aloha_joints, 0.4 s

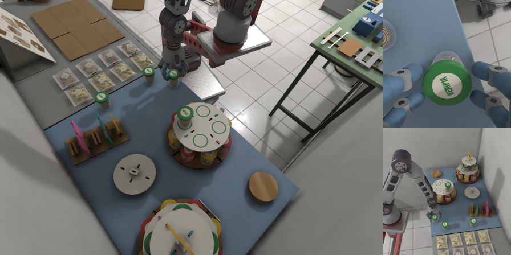R joints 78 23 140 1 16 -163, 358 -346 853, 1 -1 -100, 11 99 -1, 54, tips 19 -35 146, 18 35 146, -18 35 146, -18 -35 146. Torso joints 399. Base. Camera 971 -628 1543, -41 28 -87, 47 88 7
[1.370, 0.402, 2.446, 0.016, 0.283, -2.843, 0.43, 0.019, -0.035, 0.146, 0.018, 0.035, 0.146, -0.018, 0.035, 0.146, -0.018, -0.035, 0.146, 0.399, 0.000, 0.000, 0.000]

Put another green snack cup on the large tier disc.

[1.369, 0.403, 2.446, 0.016, 0.280, -2.842, 0.34, 0.019, -0.030, 0.146, 0.018, 0.030, 0.146, -0.018, 0.030, 0.146, -0.018, -0.030, 0.146, 0.399, 0.000, 0.000, 0.000]
